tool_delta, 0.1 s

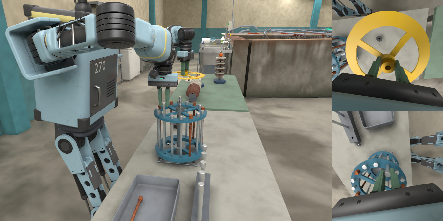R -13 290 891, 0 100 -1, -98 0 19, 15. L 105 246 1317, -1 100 1, 51 0 86, 37. Base. Camera 571, 0 34 94, 100 1 0

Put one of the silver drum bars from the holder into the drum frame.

R500500530500500500485 L500500498500500500491 B500500500
